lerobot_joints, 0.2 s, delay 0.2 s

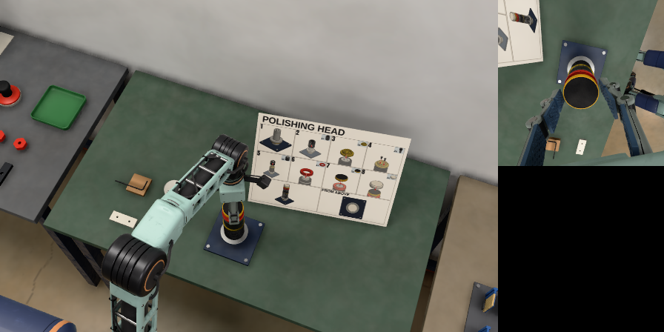R joints 5 13 -12 100 3 67 -125, 465 -119 217, 0 0 -100, -95 -30 0, 63. Torso joints 305. Base. Camera -153 -289 1614, 47 10 -88, 20 -98 0
{"j1.pos": 4.8, "j2.pos": 13.5, "j3.pos": -12.2, "j4.pos": 99.7, "j5.pos": 2.8, "j6.pos": 67.2, "j7.pos": -125.2, "grip.pos": 46, "t1.pos": 304.5, "forward.pos": 0.0, "left.pos": 0.0, "turn_left.pos": 0.0}

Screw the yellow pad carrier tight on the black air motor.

{"j1.pos": 7.3, "j2.pos": 13.4, "j3.pos": -9.1, "j4.pos": 99.6, "j5.pos": 1.9, "j6.pos": 67.3, "j7.pos": -146.3, "grip.pos": 46, "t1.pos": 304.5, "forward.pos": 0.0, "left.pos": 0.0, "turn_left.pos": 0.0}
